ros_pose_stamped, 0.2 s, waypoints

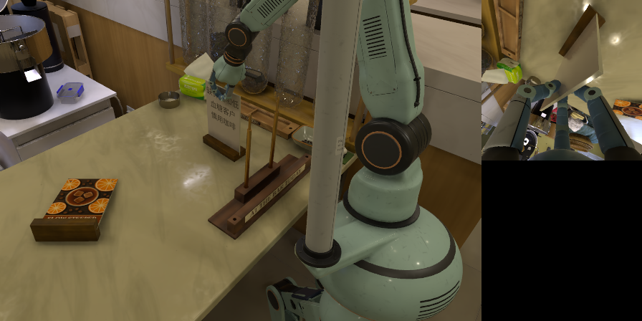R 471 168 217, 41 6 -91, -39 91 -12, 0, tips 0 -10 146, 5 5 146, -6 5 146. Base. Camera -435 560 749, 69 -36 -63, -43 -90 3
pose: {position: {x: 0.4708, y: 0.1676, z: 0.2168}, orientation: {x: -0.208, y: 0.955, z: -0.016, w: 0.210}}
gripper: {position: 0.0003}
thumb: {thumb_x: 0.0000, thumb_y: -0.0100, thumb_z: 0.1460}
index: {index_x: 0.0046, index_y: 0.0054, index_z: 0.1460}
middle: {middle_x: -0.0057, middle_y: 0.0048, middle_z: 0.1457}
base: {forward: 0.0000, left: 0.0000, turn_left: 0.000}

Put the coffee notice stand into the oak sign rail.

pose: {position: {x: 0.4703, y: 0.1674, z: 0.2183}, orientation: {x: -0.208, y: 0.955, z: -0.016, w: 0.210}}
gripper: {position: 0.0247}
thumb: {thumb_x: 0.0000, thumb_y: 0.0137, thumb_z: 0.1306}
index: {index_x: -0.0212, index_y: -0.0121, index_z: 0.1228}
middle: {middle_x: 0.0200, middle_y: -0.0114, middle_z: 0.1229}
base: {forward: -0.0002, left: 0.0000, turn_left: 0.000}
